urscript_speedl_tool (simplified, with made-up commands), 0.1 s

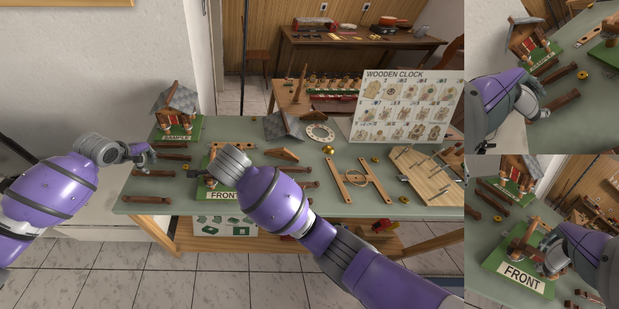R -22 464 327, -2 100 3, 2 -3 100, 23, tips 15 28 124, 24 66 125, 6 66 125, -10 41 65. L -301 494 389, 0 100 0, -3 0 -100, 28, tips 15 -25 124, 24 -69 125, 6 -68 125, -10 -40 66. Base. Head 0 48. Camera 552, 0 74 67, 100 0 0

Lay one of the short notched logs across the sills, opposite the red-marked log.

right: speedl(in_tool([0.000, 0.000, 0.000, 0.00, 0.00, 0.00]), a=5)
right: rq_move(192)
right: set_thumb([0.000, 0.000, 0.000])
right: set_index([0.000, 0.000, 0.000])
right: set_middle([0.000, 0.000, 0.000])
right: set_ring([0.000, 0.000, 0.000])
left: speedl(in_tool([0.002, 0.001, 0.081, 0.00, 0.00, 0.00]), a=5)
left: rq_move(180)
left: set_thumb([0.000, 0.000, 0.000])
left: set_index([0.000, 0.000, 0.000])
left: set_middle([0.000, 0.000, 0.000])
left: set_ring([0.000, 0.000, 0.000])
set_base([0.000, 0.000, 0.00])
set_head([0.00, 0.00])
